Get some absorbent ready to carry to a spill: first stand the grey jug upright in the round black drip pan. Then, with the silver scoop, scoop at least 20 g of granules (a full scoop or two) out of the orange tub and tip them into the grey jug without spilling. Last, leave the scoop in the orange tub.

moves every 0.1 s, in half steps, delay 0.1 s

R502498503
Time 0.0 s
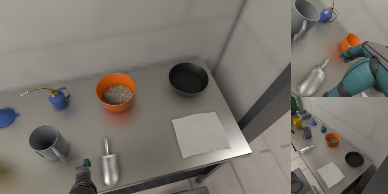C557 R456668283500600500477500597081t513490603i518589604m503590605e537652260

R496498508501496502500t500506501i500494501m500494500
R490500517502488503500t500511501i500489501m500488500
R477500530503476505500t500511501i500488501m500488500
R466500543506466508500t500512500i500489500m500488500
R456498552507458510500t500511500i500489500m500488500
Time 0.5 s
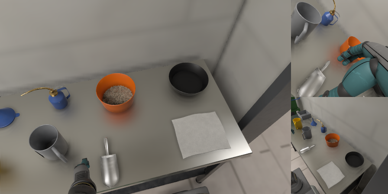C557 R454669285499600501472499596068t513499605i518579606m503580605e538652260

R449498560511454512500t500512500i500489500m500488500
R445498562511450512500t500502500i500497500m500495500
R445498565511450512500t501512499i500494499m500497499
R445498565509448513500t500501500i500497500m500497500
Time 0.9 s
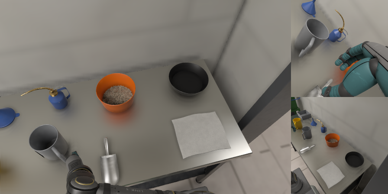C557 R447669293494600505451493587044t513511605i518567606m503567605e538652262

R445498565510448515500t500504500i500496500m500496500
R446498566510448515500t500507499i500495500m500497500
R446498566510450515500t501522495i500485497m500493498
R446500566509450513500t500504500i500496500m500498500
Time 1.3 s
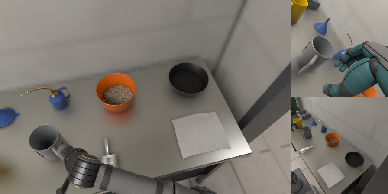C557 R438669302486599507430485570035t513515604i518563605m503564605e537652264

R445500565509450513500t500495501i500504501m500500501
R445498565510448515500i500508501
R443498566510448515500
R443502569510448515500m500501500
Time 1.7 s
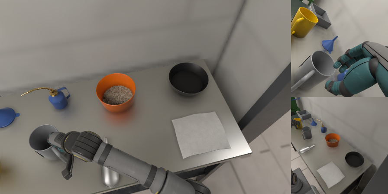C557 R429669312478597507415478548030t513519604i518561606m503562605e531654270

R442512571509450513500
R442536571509454513500
R444570570508460512500
R449598564507470510500
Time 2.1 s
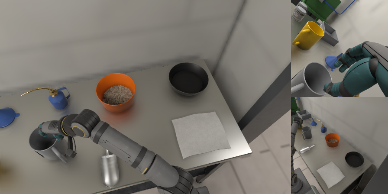C557 R418671323470595504407469519033t513517605i518562605m503563605e519665284

R459616553
R468610539502490503500
R479592526
R487564516
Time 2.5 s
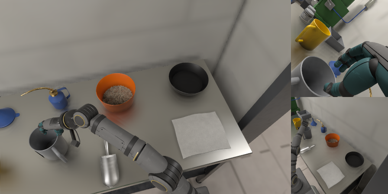C557 R411688331466594503406466508033t513517605i518562605m503563605e516670290

hold
hold
R501504502
hold
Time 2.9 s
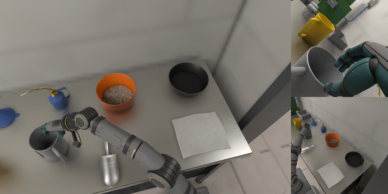C557 R410694333466594503406466508033t513517605i518562605m503563605e516671291

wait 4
R503498501
hold
hold
R503516501
R502534499
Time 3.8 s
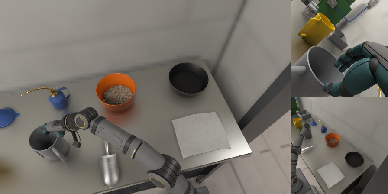C557 R410695333466594503406466508033t513517605i518562605m503563605e516671291

R502556499
R502566496
R503566498
R503558498
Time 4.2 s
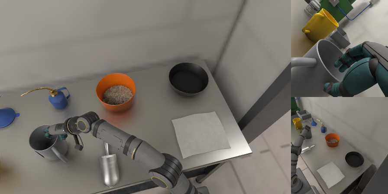C557 R409704332466594503406466508033t513517605i518562605m503563605e517670291

R502538499
R503520501
hold
hold
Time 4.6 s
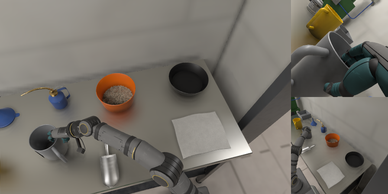C557 R409709332466594503406466508033t513517605i518562605m503563605e518670292

hold
Rt500503500i500498500m500497500
Rt500505500i500496500m500495500
Rt500505500m500495500
Rt500505500i500496500m500494500
Rt500504500i500496500m500494500
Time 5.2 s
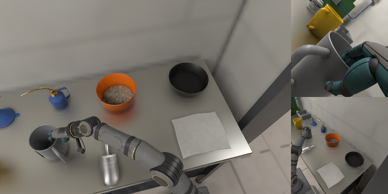C557 R409709332466594503406466508026t513520605i518559605m503559605e518670292

Rt499504500i500496500m500494500
Rt499504500i500496500m500494500
Rt500504500i500496500m500494500
Rt500504500i500496500m500494500
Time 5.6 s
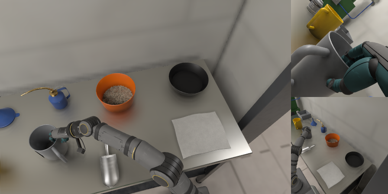C557 R409709332466594503406466508016t513525605i518555605m503552606e518670292

Rt500505500i500496500m500494500
Rt500505500i500496500m500494499
Rt500505500i500496500
Rt500505500i500495500m500499499
